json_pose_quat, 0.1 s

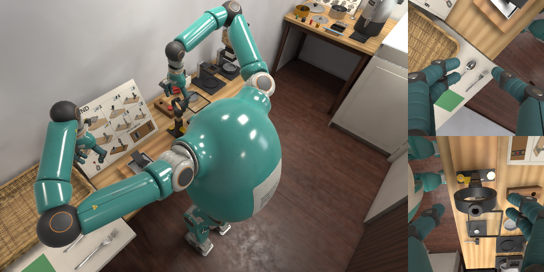R 311 -46 296, 0 0 -100, 100 -1 0, 89, tips 0 -54 145, 12 52 147, -12 52 147. L 294 383 303, 1 0 -100, -79 -61 0, 44, tips 0 31 146, 12 -30 147, -12 -30 147. Base. Camera -299 487 1059, 40 -48 -79, -73 -68 4
{"right": {"position": [0.311, -0.046, 0.296], "rotation": [0.001, -0.710, -0.704, -0.001], "gripper": 0.089, "thumb": [0.000, -0.054, 0.145], "index": [0.012, 0.052, 0.147], "middle": [-0.012, 0.052, 0.147]}, "left": {"position": [0.294, 0.383, 0.303], "rotation": [0.000, 0.897, -0.443, 0.004], "gripper": 0.044, "thumb": [0.000, 0.031, 0.146], "index": [0.012, -0.030, 0.147], "middle": [-0.012, -0.030, 0.147]}, "base": [0.000, 0.000, 0.000]}

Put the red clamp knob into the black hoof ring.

{"right": {"position": [0.311, -0.046, 0.323], "gripper": 0.093, "thumb": [0.000, -0.055, 0.145], "index": [0.012, 0.054, 0.147], "middle": [-0.012, 0.054, 0.147]}, "left": {"position": [0.295, 0.383, 0.303]}}
